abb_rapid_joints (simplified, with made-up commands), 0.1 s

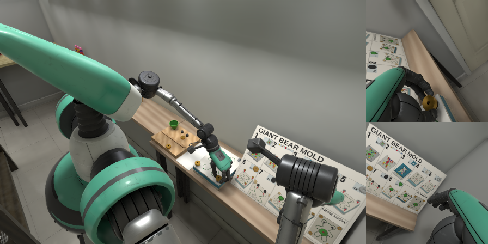R joints 2 66 46 128 79 -106 20, 338 -401 370, 0 0 -100, 100 0 0, 96, tips 15 -12 123, 21 106 124, 4 106 125, -13 107 122, -28 104 102. L joints 93 22 -115 95 99 -29 -16, 415 -76 69, 0 1 -100, -14 99 1, 20, tips 15 -30 125, 23 -65 125, 6 -65 125, -10 -43 56, -22 -42 51. Torso joints 346. Base. Camera -12 -479 810, 42 68 -60, 83 -55 -3
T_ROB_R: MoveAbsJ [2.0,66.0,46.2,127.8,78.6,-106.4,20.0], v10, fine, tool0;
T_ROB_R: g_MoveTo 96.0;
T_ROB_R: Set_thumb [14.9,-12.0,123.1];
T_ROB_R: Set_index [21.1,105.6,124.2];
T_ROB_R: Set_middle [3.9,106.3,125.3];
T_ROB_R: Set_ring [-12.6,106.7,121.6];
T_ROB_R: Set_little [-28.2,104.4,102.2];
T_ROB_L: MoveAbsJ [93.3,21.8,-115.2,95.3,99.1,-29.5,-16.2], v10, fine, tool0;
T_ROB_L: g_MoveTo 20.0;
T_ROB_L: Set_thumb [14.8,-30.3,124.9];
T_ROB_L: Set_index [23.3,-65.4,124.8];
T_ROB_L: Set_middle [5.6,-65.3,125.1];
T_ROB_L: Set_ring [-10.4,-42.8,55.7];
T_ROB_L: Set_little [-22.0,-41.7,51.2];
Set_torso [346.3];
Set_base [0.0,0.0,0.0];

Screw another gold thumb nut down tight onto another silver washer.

T_ROB_R: MoveAbsJ [1.7,65.6,46.2,127.8,78.3,-106.3,19.7], v20, fine, tool0;
T_ROB_L: MoveAbsJ [83.0,21.8,-102.8,87.5,107.1,-43.7,-43.4], v500, fine, tool0;
T_ROB_L: g_MoveTo 5.3;
T_ROB_L: Set_thumb [15.0,-41.6,122.1];
T_ROB_L: Set_index [22.5,-60.4,123.5];
T_ROB_L: Set_middle [5.7,-59.8,123.0];
T_ROB_L: Set_ring [-10.6,-43.1,55.3];
T_ROB_L: Set_little [-21.3,-40.9,52.1];
Set_torso [347.6];
Set_base [0.1,0.0,0.0];
